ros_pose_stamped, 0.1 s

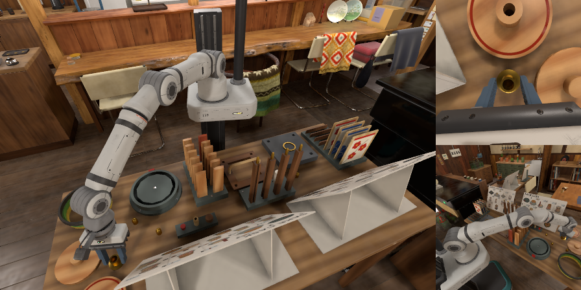R 773 -337 22, 25 0 -97, 0 -100 0, 41. Base. Camera 1044 -35 693, -74 4 -67, 7 100 -2
pose: {position: {x: 0.7733, y: -0.3370, z: 0.0223}, orientation: {x: 0.992, y: 0.001, z: 0.124, w: 0.001}}
gripper: {position: 0.0412}
base: {forward: 0.0000, left: 0.0000, turn_left: 0.000}

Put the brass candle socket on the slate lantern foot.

pose: {position: {x: 0.7735, y: -0.3370, z: 0.0229}, orientation: {x: 0.992, y: 0.001, z: 0.124, w: 0.001}}
gripper: {position: 0.0018}
base: {forward: -0.0003, left: 0.0000, turn_left: 0.000}
